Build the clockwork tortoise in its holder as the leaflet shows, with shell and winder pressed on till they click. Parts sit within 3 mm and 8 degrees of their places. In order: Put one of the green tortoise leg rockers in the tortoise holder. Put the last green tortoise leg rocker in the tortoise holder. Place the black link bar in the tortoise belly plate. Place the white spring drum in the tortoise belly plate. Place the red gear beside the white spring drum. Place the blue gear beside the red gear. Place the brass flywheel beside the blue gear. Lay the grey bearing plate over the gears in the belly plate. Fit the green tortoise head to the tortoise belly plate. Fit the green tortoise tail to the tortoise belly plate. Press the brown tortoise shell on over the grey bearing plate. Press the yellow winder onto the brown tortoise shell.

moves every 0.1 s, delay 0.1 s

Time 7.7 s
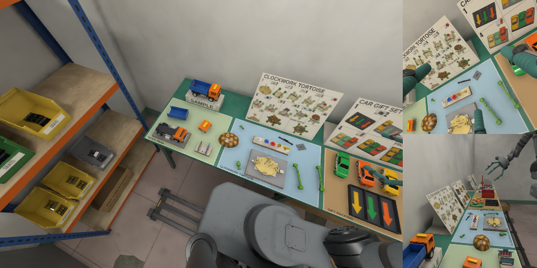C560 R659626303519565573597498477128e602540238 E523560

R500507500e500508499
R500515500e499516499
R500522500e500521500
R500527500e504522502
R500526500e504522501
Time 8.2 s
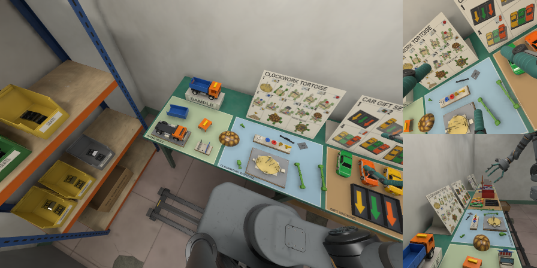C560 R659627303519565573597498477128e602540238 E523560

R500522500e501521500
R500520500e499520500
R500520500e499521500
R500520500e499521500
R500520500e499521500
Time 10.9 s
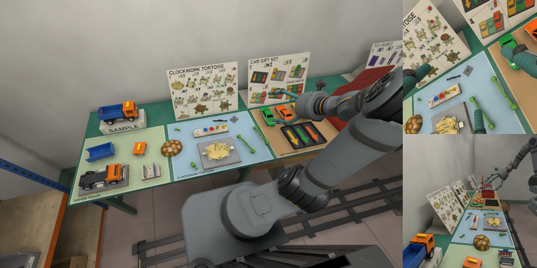C554 R588628382472565571592498539128e580542296 E487554

R500506499497494499460
R499513498495486497460
R498521498492478495460
R499527496490471493460
R500529495489466491460
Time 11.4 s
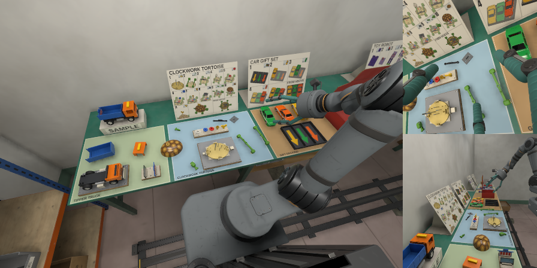C554 R587635382460573555579498561104e585544303 E487554

R500530494490465489460
R500530495492465488460
R500529495494464486460
R501529495495464485460
R501529496498465485463
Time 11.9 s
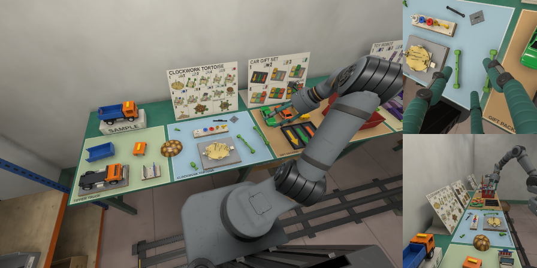C554 R587652378457590509518499598054e592557328 E487554

R502529496500465485500
R502529496502464484500
R503528497503464485500
R502528498505465486500
R502527498507466486500e484501502
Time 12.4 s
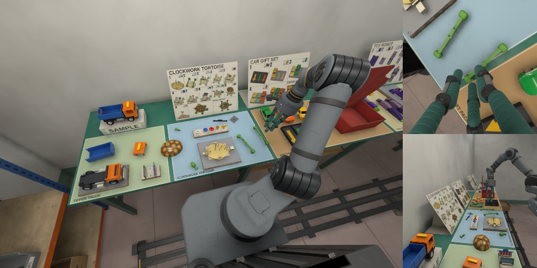C554 R589666377481598492459499591026e586560337 E487554

R502525498508468488500
R502521499508473491500
R501515500505483495500
R500508500503492498500
R501503500501497499500
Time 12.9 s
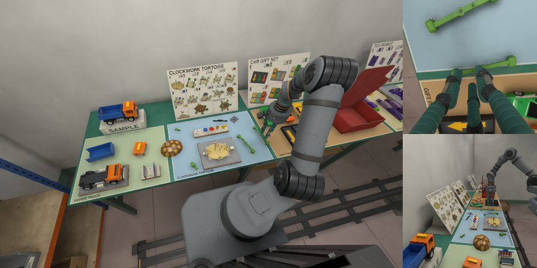C554 R589677376499600499422500563026e580561338 E487554

hold
R499500500500500500500
hold
hold
R499503501
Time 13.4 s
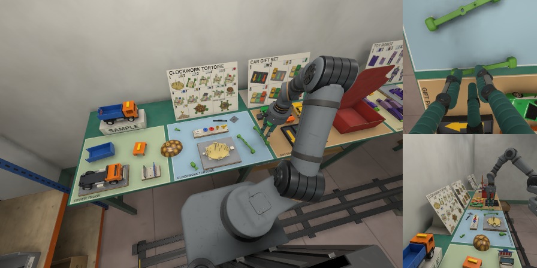C554 R589678376500600500421500561026e579561338 E487554

R497507501
R497515501
R499520500
R500517500
R501510500
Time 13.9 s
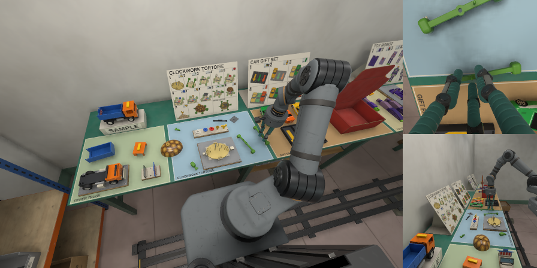C555 R588685377500600499421500561026e580565342 E487554

R500504500
hold
hold
R500500500500500500483
hold
hold
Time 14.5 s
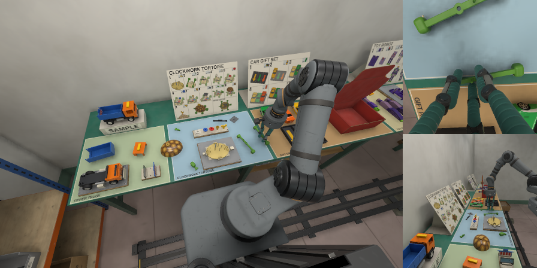C554 R588686377500600500421500561022e580565342 E487554

hold
hold
hold
hold
hold
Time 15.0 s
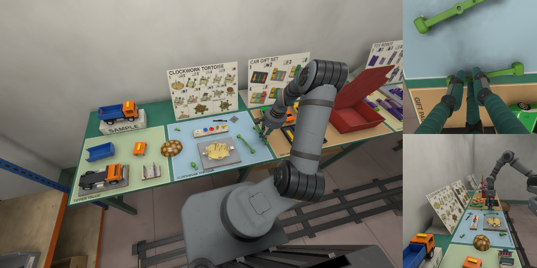C554 R588686377500600500421500561016e580565342 E487554

R498498499
R495494497
R486486493500501500500
R472476487500502500500
R458474481500503500500
R449479476500504500500
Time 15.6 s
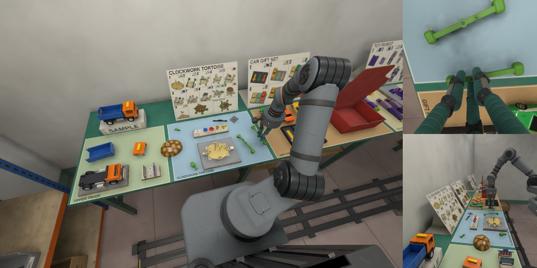C554 R579679373500600501422500563016e572557335 E487554

R446488474499505501500
R445495473498505501500e471490485
R444499474499505501500
R444500473499505501500
R448501475499505501500
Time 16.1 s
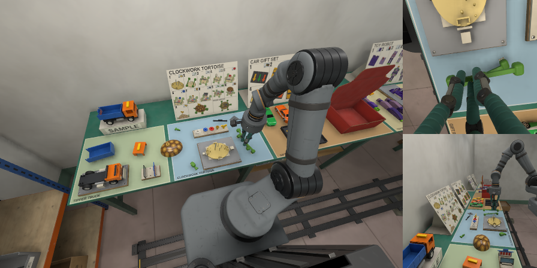C554 R554674360501600501428500569016e559551328 E487554

R454501478499504501500
R465503484499503501500
R479505490
R490506496e495505501
R496505499e500506499
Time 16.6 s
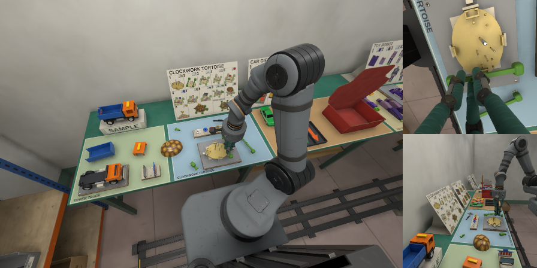C554 R532675350500600500432500573016e546550326 E487554

R500503499
hold
hold
R500500501
hold
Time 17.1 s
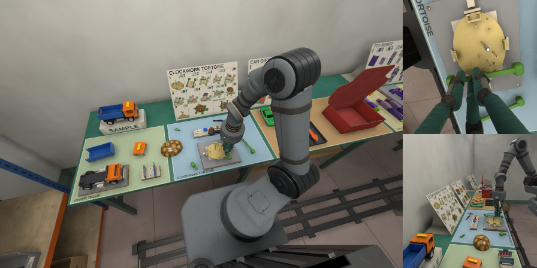C554 R532677350500600500432500573016e546551326 E487554

R499501501
R498503501
R497504501
R498505500
R500505500
R500505500501499500500
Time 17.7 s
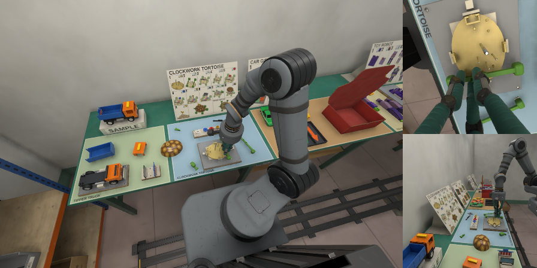C554 R531678350500600500432500573016e545552327 E487554

R500504500
R500504500500500500500
R500505500
R500505500
R500504500
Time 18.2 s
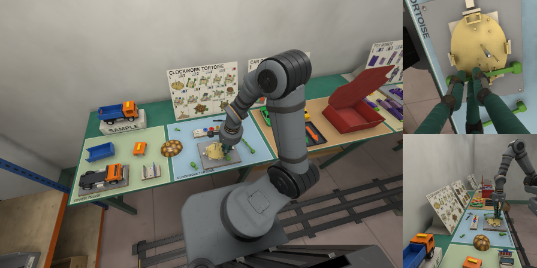C554 R531681351500600500432500573016e544554329 E487554

hold
hold
hold
R500500500500500500510
R500500500500500500504
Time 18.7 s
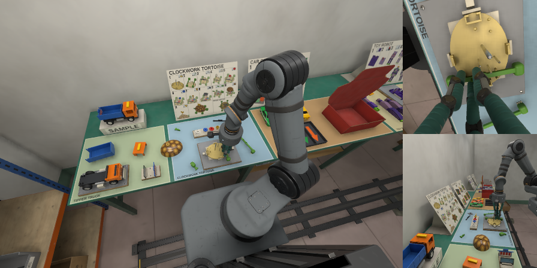C554 R531682351500600500432500573017e543554329 E487554

hold
hold
R500498500
R500496500
R502491501
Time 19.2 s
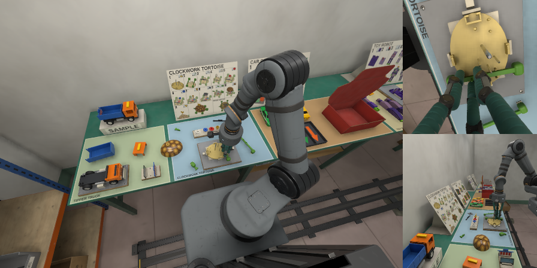C554 R531681351500600500432500573020e544554329 E487554

R504485503500499500500
R512483509500496500500
R523487519500492500500
R535493528500489500500
R543499534500486500500
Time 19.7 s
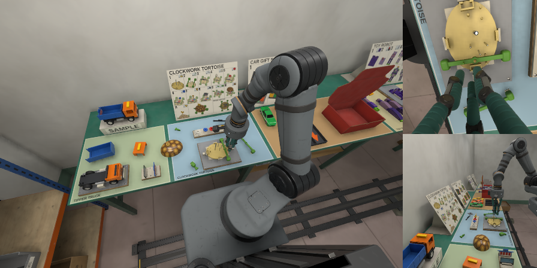C554 R541674358499600500424499565020e552551328 E487554

R545504535500485499500
R541507533500486499500
R531508526500490499500
R519506515501494499500
R509503507501497499500
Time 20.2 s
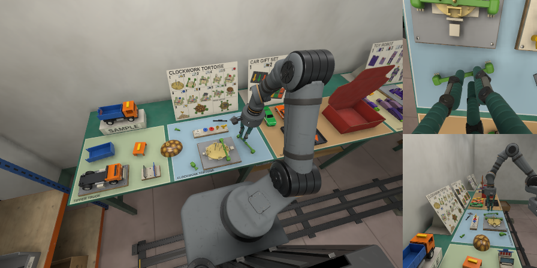C555 R558677372499600499413500549020e561556336 E487554

hold
hold
hold
hold
R498501499500500500510
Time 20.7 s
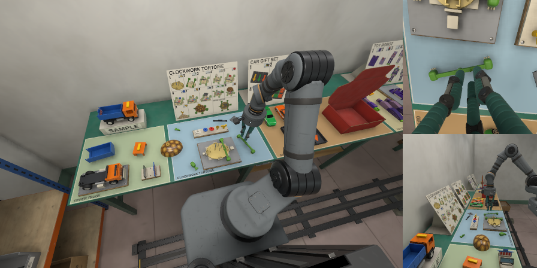C554 R560677373500600500412500547020e562557337 E487554

R496502499
R496506499
R496511498
R498515499
R499516500
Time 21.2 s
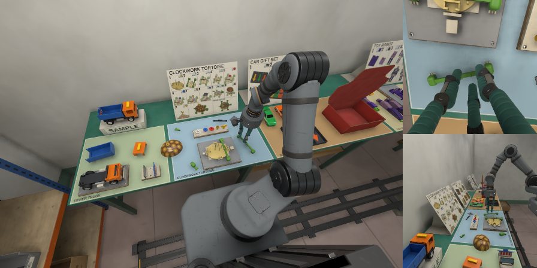C554 R558682373500600500412500547030e561559340 E487554

R500513500
R500508500501500500500
R500503500
R500501499
hold
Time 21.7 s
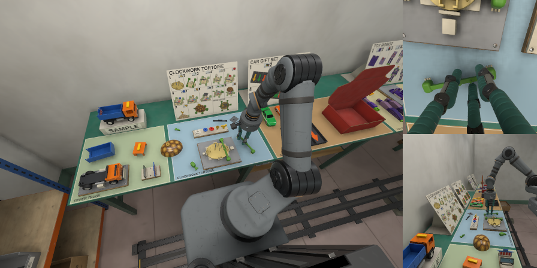C554 R558686373500600500412500547030e561561342 E487554

hold
R500500500500500500480
hold
hold
hold
hold
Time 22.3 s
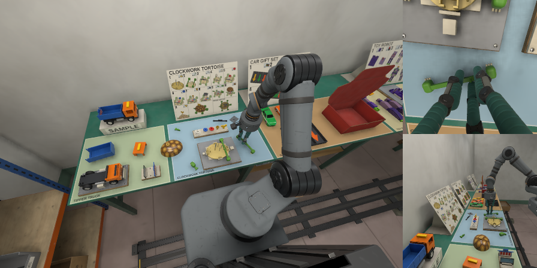C554 R558686372500600500412500547017e561561342 E487554

hold
hold
hold
R500499500
R499496500500497500500
R497491498500493500500
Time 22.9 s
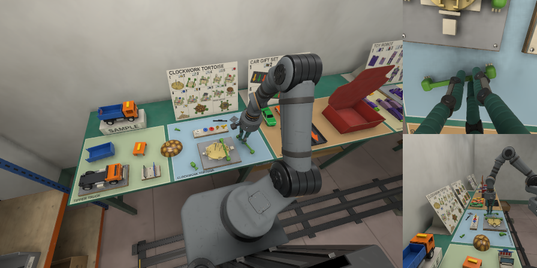C554 R558686372500600500412500548016e561561342 E487554

R491479495500484500500
R485468492500475500500
R481459489499467500500
R479457487499462500500
R478462486499459500500
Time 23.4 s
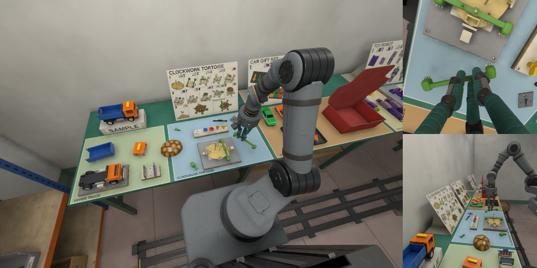C554 R551670369500600501400500506016e558550329 E487554

R477470486499459500500
R477482487499459500500
R477492487499459500500
R478498487499459500500e493501494
R477500487499459500500
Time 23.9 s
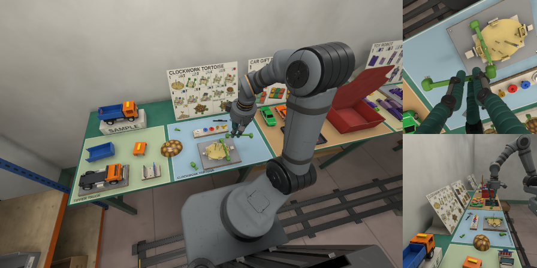C554 R539659362500600501423500436016e554545320 E487554

R478500487499459500500
R477500488500459500500
R477500488500460500500
R478500487499460500500
R478500487499459501500
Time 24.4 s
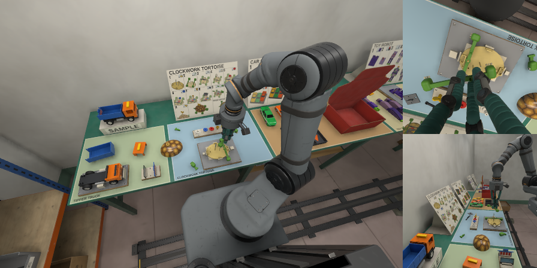C554 R528659356500600501482501402016e550545318 E487554

R478500487499460501500
R479502487500461500500
R479506488500463500500
R484516491500470500500
R489527494500480500500
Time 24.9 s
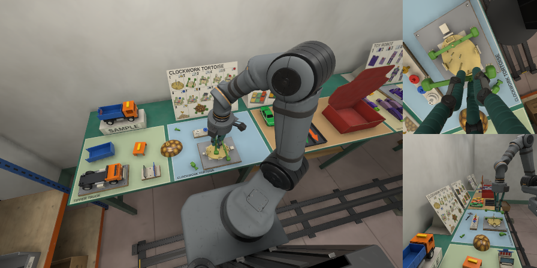C554 R516661348500600500557500418016e542545319 E487554

R494534497500490501500
R498534499500496501500
R500524500
R501513500e496508505
R501505500
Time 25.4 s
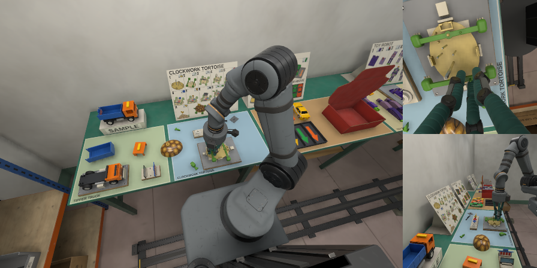C555 R513676347500600500568500427016e534551326 E487554

hold
hold
hold
R500501500
R500503499
R501505499500499500500
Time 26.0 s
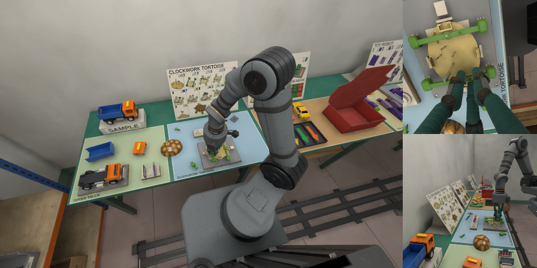C554 R514676347500600500568500427016e534551326 E487554

R501505499
R500505500
R500505500
R500505500
R500505500
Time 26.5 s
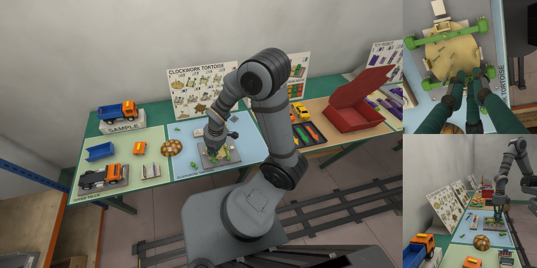C554 R514679347500600500569500428016e532553328 E487554

R500504500
hold
hold
hold
R500500500500500500510
R500500500500500500504
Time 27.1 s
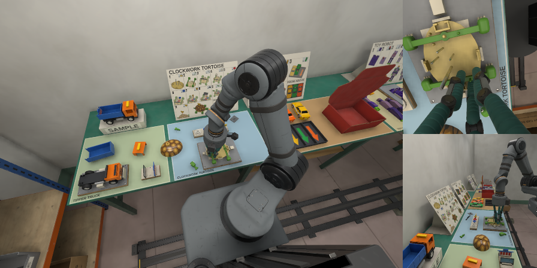C554 R514680347500600500569500427016e532553328 E487554

hold
hold
R500498500
R500495500
R500486500
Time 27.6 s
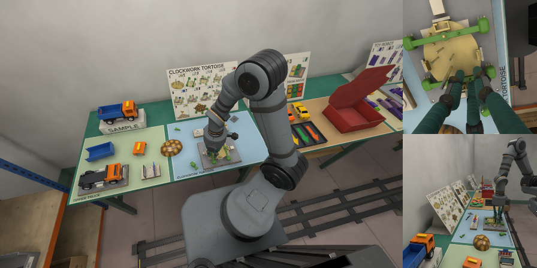C554 R514680347500600500569500427020e532553328 E487554

R500473499
R500465500
R500464501
R501471506
R504483515499499499500
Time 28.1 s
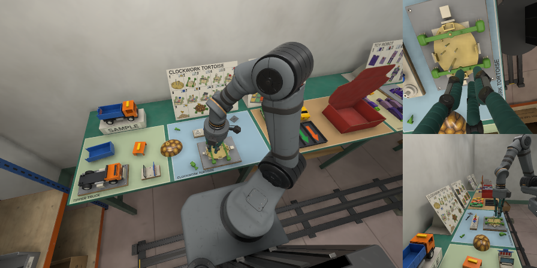C554 R514664347499600501569501428020e541545319 E487554

R507493529499497499500
R511498544500495499500
R513500553500494500500
R514500556500494500500
R515501558501494500500
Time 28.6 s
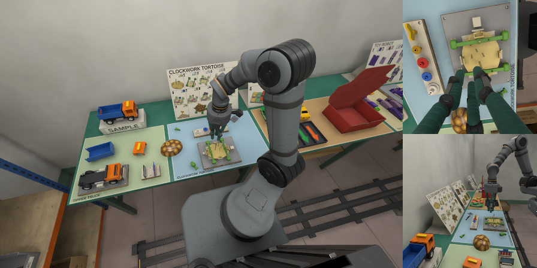C554 R519661367500600499574500433020e541549332 E487554

R515503558502493500500
R515510558502493499500
R514520558501494499500
R513530555501495500500
R512536549502495500500e502539539
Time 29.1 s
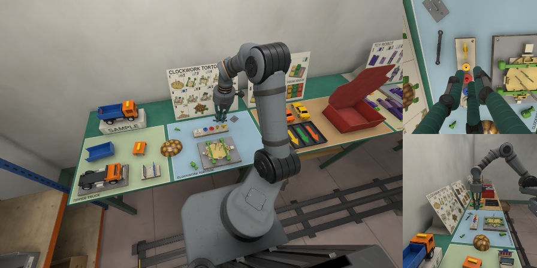C554 R527667398500600498581499442020e541563354 E487554

R509531537502496500500
R506520521502497500500
R502509510
R500503504
hold
